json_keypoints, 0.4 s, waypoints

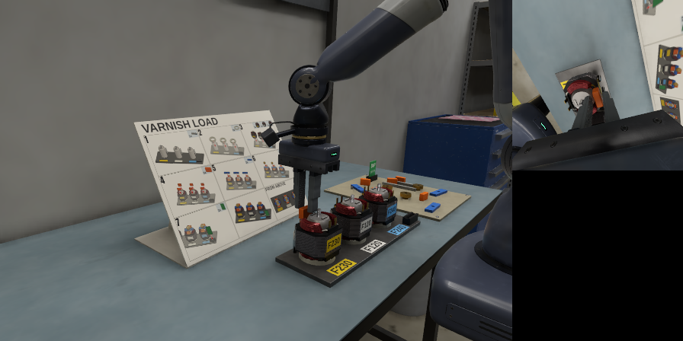R 395 180 104, 0 0 -100, 100 0 0, 21. Base. Camera 8 691 331, 70 -67 -25, -70 -72 0
{"arm": {"points": [395.3, 179.7, 223.7, 375.0, 180.3, 103.7, 415.9, 180.2, 103.7]}, "base": [0.0, 0.0, 0.000]}

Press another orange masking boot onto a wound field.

{"arm": {"points": [395.1, 175.6, 238.0, 375.8, 175.8, 117.9, 414.7, 176.0, 118.0]}, "base": [-0.1, -0.1, 0.000]}
